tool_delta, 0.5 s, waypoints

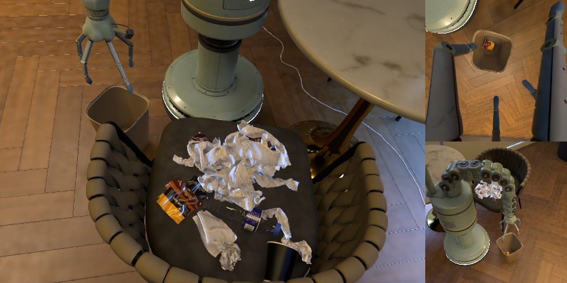R -280 755 768, -6 100 -2, -93 -6 -37, 141, tips 0 -76 192, 137 -44 167, 45 62 192, -45 62 192, -138 -45 166. Camera 1248, 7 83 55, 100 -9 0

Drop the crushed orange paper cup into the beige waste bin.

R500497497501500500501t500500500i502499498m501500500r500500500l500500500
